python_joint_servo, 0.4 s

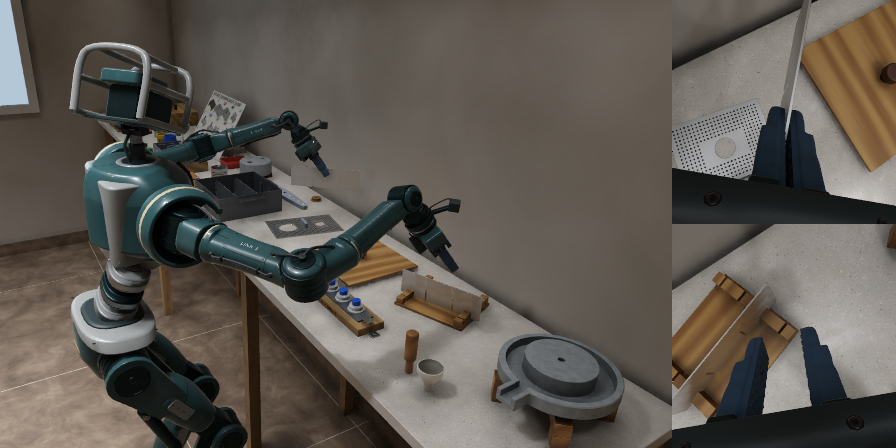R joints 77 67 -59 83 -119 77 35, 587 -509 194, 56 -23 -79, -39 -92 0, 27. L joints 89 30 -68 62 -92 73 -14, 674 154 218, 43 -43 -80, -70 -71 1, 2. Torso joints 375. Base. Camera -311 -1301 777, 53 75 -39, 82 -57 4
right.servo_j([1.348, 1.168, -1.035, 1.440, -2.077, 1.344, 0.614])
right.gripper.move(0.027)
left.servo_j([1.553, 0.526, -1.184, 1.090, -1.605, 1.266, -0.248])
left.gripper.move(0.002)
torso.move(0.375)
base.move(0.000, 0.000, 0.000)

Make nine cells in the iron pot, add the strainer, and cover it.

right.servo_j([1.346, 1.172, -1.034, 1.442, -2.075, 1.341, 0.613])
left.servo_j([1.555, 0.525, -1.185, 1.094, -1.606, 1.267, -0.243])
left.gripper.move(0.000)
base.move(0.004, 0.018, 0.058)
